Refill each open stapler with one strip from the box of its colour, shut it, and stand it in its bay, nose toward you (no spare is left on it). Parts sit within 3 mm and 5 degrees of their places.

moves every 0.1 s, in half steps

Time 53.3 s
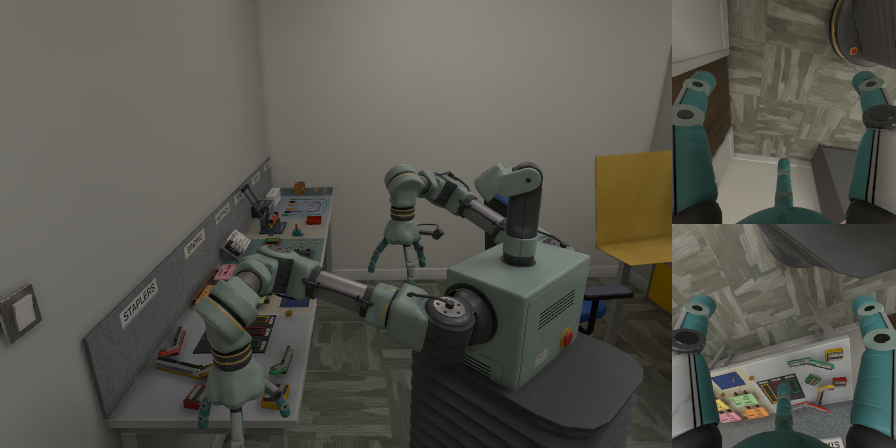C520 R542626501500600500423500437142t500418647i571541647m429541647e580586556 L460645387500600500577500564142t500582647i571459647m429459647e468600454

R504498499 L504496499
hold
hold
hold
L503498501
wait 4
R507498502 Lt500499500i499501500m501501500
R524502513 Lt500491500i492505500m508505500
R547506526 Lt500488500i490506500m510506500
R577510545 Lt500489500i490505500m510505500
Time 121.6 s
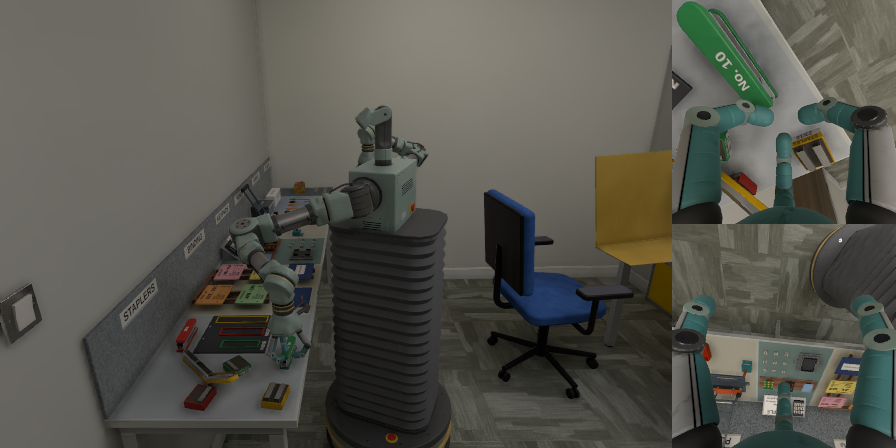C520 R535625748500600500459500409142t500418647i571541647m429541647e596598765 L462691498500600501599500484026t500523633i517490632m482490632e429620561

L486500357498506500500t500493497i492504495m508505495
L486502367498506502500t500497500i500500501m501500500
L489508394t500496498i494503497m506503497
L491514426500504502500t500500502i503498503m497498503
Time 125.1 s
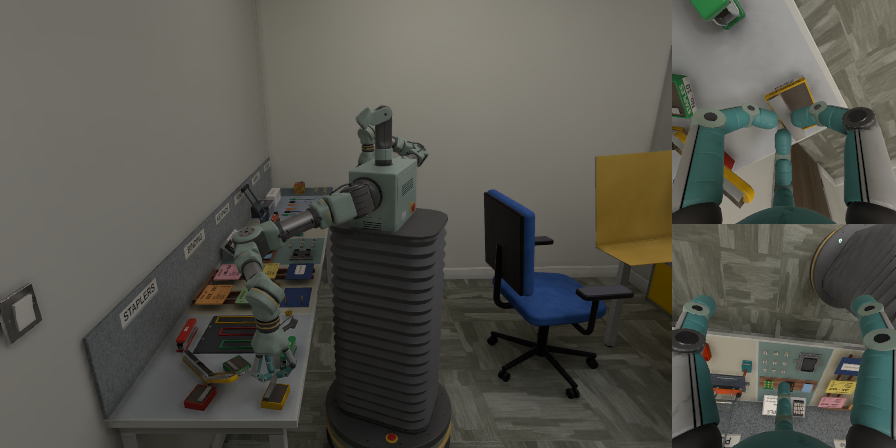C520 R535625748500600500459500409142t500418647i571541647m429541647e596598765 L454689481500600500600500490015t500516633i513492632m488492632e435621545

L413498596500454500500
L398502586500454500500
L390504573500454500500e482520593
L380504559500454502500e489518575
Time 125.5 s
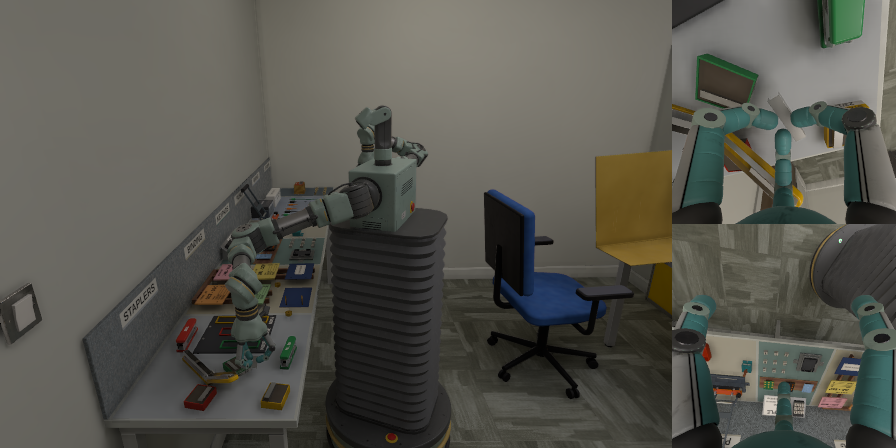C520 R535626748500600500459500409142t500418647i571541647m429541647e596598765 L437689495501600500599500517015t500516633i512492632m488492632e430624563

L377504551500454502500
L373504547500454502500
L371502544502454500500
L371502544502454500500
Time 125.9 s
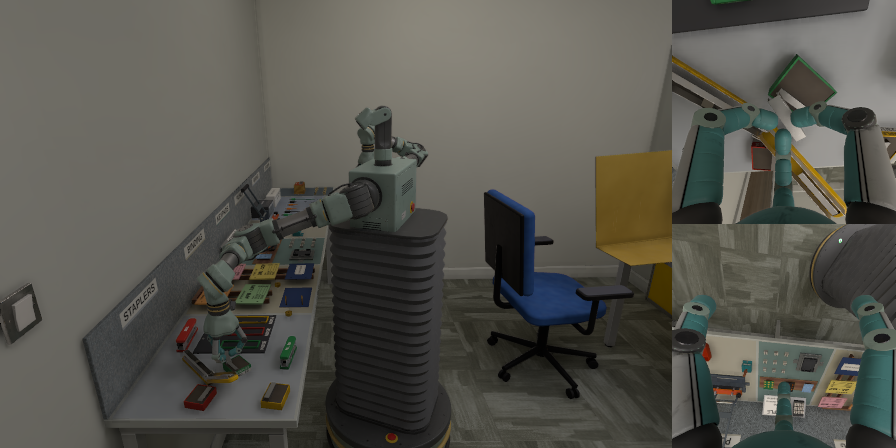C520 R535626748500600500459500409142t500418647i571541647m429541647e596598765 L415690503500600500591500542015t500516633i512492632m488492632e429628571

L371502544500454502500
L375502545500456502500
L382504542500458502500
L405508534500466502500
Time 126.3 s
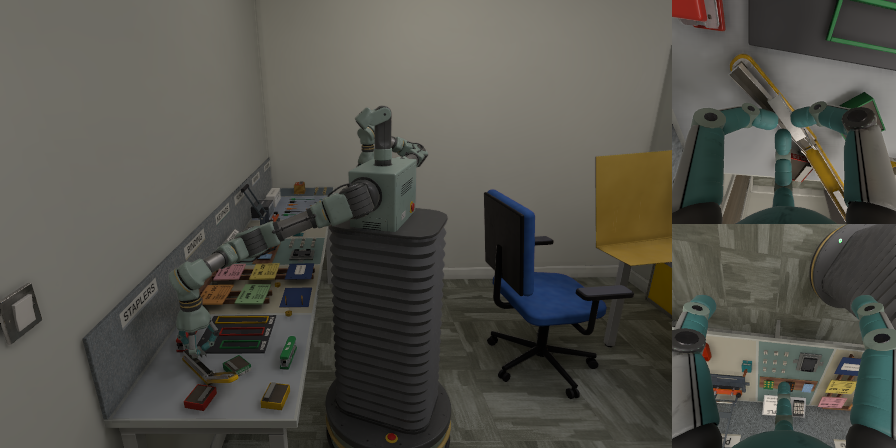C520 R535626748500600500459500409142t500418647i571541647m429541647e596598765 L394691511501600500578500563015t500516633i512492631m488492632e430630571

L433514524500474502500
L464512514
L485506504
hold
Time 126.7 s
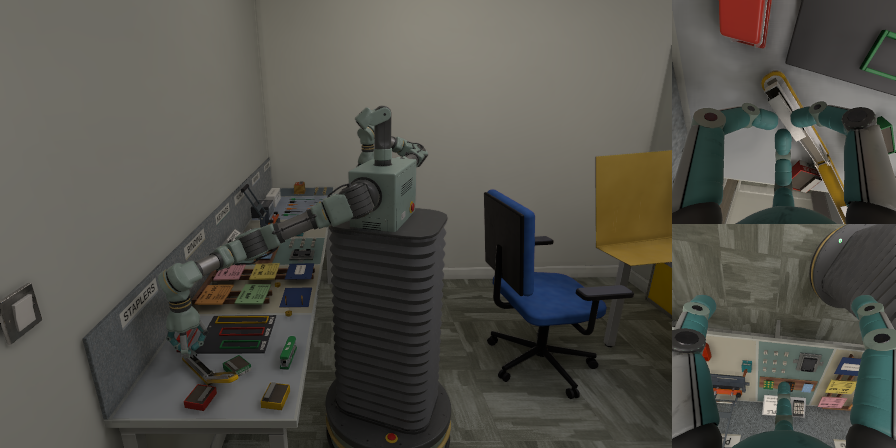C520 R535625748500600500459500409142t500418647i571541647m429541647e596598765 L387693513500600500572500569015t500516633i512492631m488492632e430630568

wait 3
Li500501500
L502496498
hold
hold
L500504500
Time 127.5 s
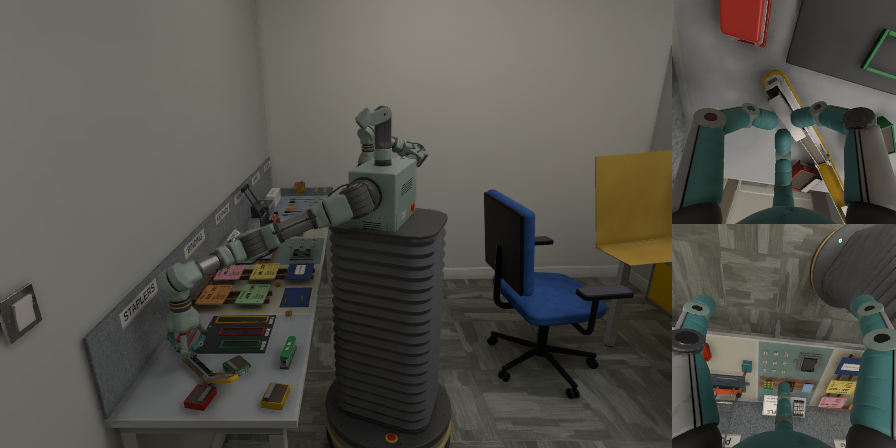C520 R535625748500600500459500409142t500418647i571541647m429541647e596598765 L387693513500600500572500569015t500516633i512492632m488492632e430630568

L500512502
L500518502
L502516500
hold
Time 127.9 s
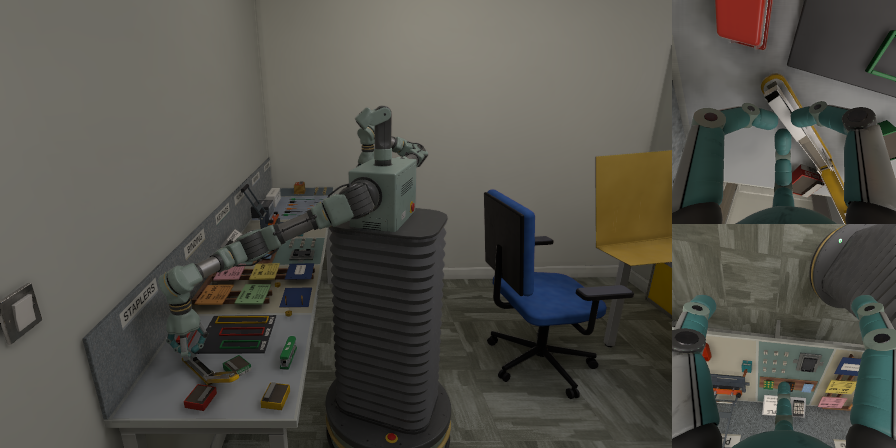C520 R535626748500600500459500409142t500418647i571541647m429541647e596598765 L387695513500600500572500569014t500517633i512492632m488492631e431632568

hold
Lt500499499i501501500m499501500
Lt500502499i504499500m496499501
Lt500504500i505498501m494498502
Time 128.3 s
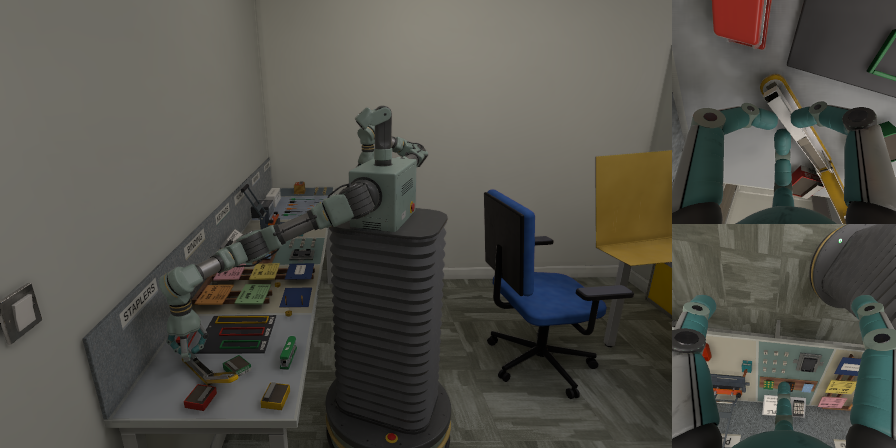C520 R535626748500600500459500409142t500418647i571541647m429541647e596598765 L387696513500600500572500569016t500517632i513491632m488492631e431632568

Lt500504500m494498501
hold
hold
hold
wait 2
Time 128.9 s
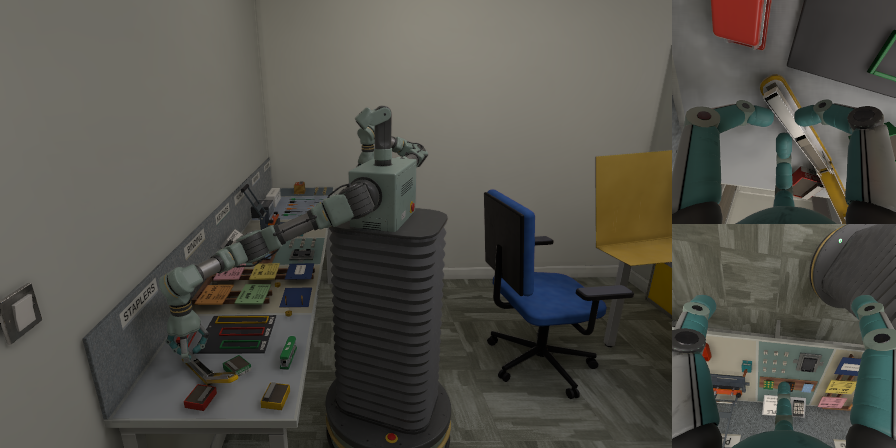C520 R535625748500600500459500409142t500418647i571541647m429541647e596598765 L387696513500600500572500569025t500520632i517490633m482489632e431632568

L509478493502500500500
L520460484504500502500t500503500i503499500m498499500
L549448462507500507500
L578450439511500509500t500503500i503498500m497498500e494466481
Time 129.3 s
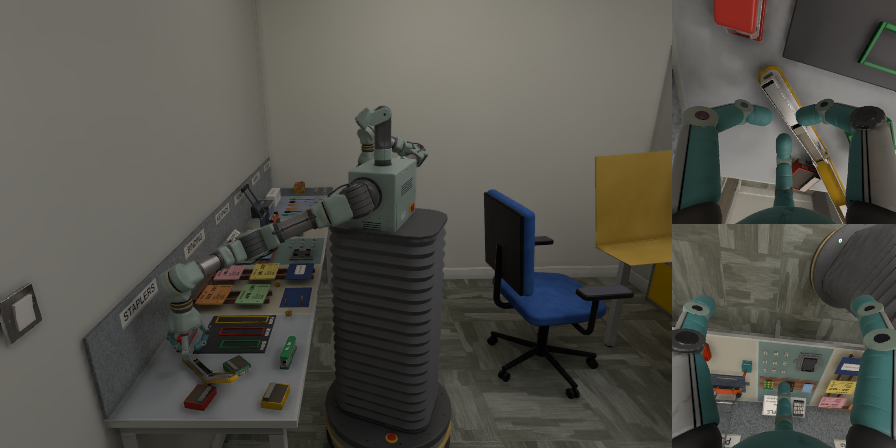C520 R535625748500600500459500409142t500418647i571541647m429541647e596598765 L390692511498600502572500569029t500523632i519489633m481489632e430630568

L603452420513500512500t500504500i504498500m496498500
L614454412516500514500
L616452408516500516500t500506500i505497500m495497500
L615448406516500516500t500503500i503498500m497498500
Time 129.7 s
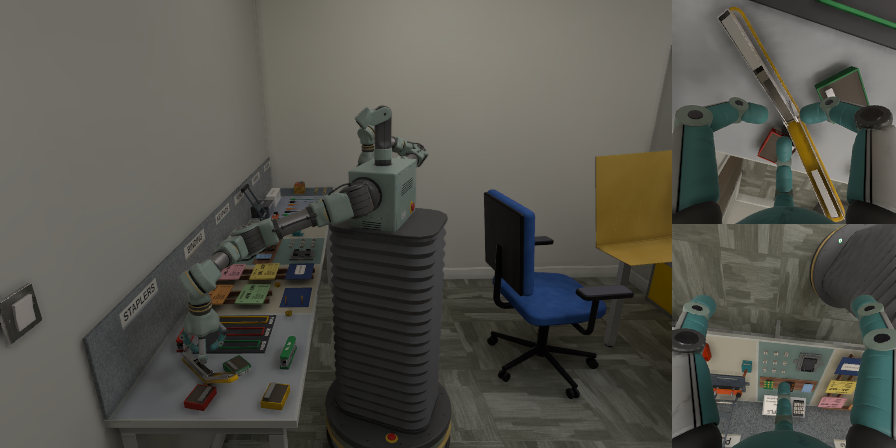C520 R535625748500600500459500409142t500418647i571541647m429541647e596598765 L407684497490599510572500569038t500527632i523487633m477487633e430622559

L611440405516500514500t500506501i505497501m495497501
L607436407516500514500t500504502i505497503m495497503
L598442413514500514500t500506505i506497505m494497505
L586458424513500512500
